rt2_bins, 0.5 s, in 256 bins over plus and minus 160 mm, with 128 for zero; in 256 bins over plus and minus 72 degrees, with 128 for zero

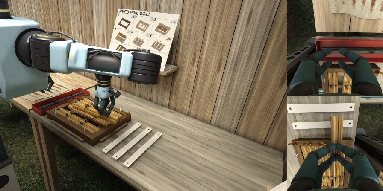R 323 -189 158, 0 -1 -100, -100 -1 0, 0, tips 19 -5 130, 19 9 130, -19 12 132, -19 -6 132. L 295 298 125, -1 0 -100, 100 2 -1, 16, tips 19 16 131, 19 -16 131, -19 -16 131, -19 16 131. Base. Camera -219 -768 633, 74 50 -44, 59 -81 7

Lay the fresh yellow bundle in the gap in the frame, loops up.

0 137 193 110 128 128 128 255 128 148 114 128 100 106 128 101 105 128 154 104 128 129 128 128 128 128 217 128 128 128 128 128 128 128 128 128 128 128 128 128 128 128
